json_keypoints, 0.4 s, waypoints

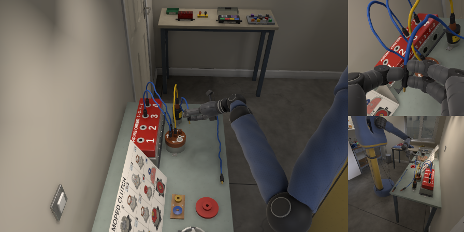R 225 -836 268, 15 -81 -57, -82 22 -53, 3, tips 0 -14 157, 15 10 159, -15 12 159. Base. Camera 1104 -270 1193, -60 -44 -66, -59 81 -1
{"arm": {"points": [207.8, -739.6, 336.9, 234.6, -839.0, 274.1, 215.9, -833.9, 262.2], "thumb": [0.0, -14.4, 157.4], "index": [15.2, 9.7, 159.1], "middle": [-15.2, 11.9, 159.3]}, "base": [0.0, 0.0, 0.000]}

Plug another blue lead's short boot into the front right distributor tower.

{"arm": {"points": [173.9, -765.5, 299.6, 199.7, -872.8, 251.5, 180.7, -872.8, 245.4], "thumb": [0.0, 6.2, 143.4], "index": [15.2, -8.1, 148.5], "middle": [-15.2, -5.9, 149.1]}, "base": [-0.1, 0.0, 0.000]}
